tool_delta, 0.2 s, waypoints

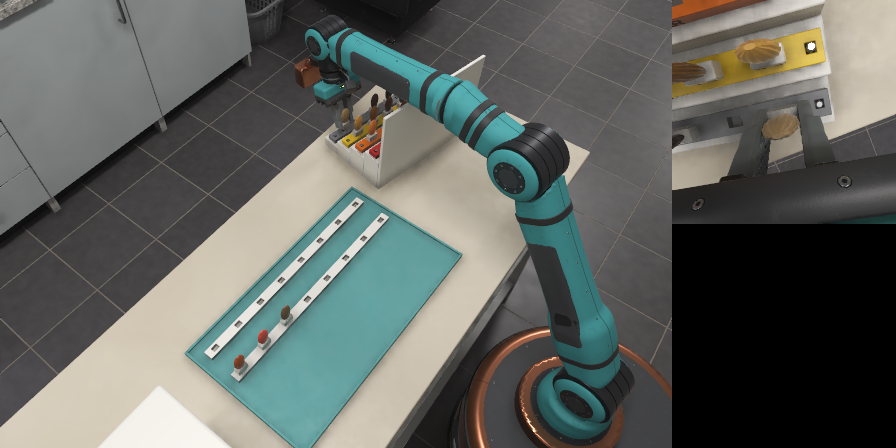R 26 1026 1061, 19 96 -21, -76 0 -65, 25. Base. Camera 1096, 0 81 58, 100 0 0

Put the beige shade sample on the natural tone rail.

R498499506500500500492 B500500500
